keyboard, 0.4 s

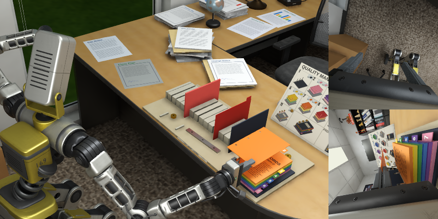R 354 1104 1176, 79 0 61, -1 100 1, 1. L -504 1053 1702, 0 100 0, 76 0 -65, 110. Base. Camera 1972, 1 59 81, 100 -2 0

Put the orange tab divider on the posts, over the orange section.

R> d13 f20 s18 x1
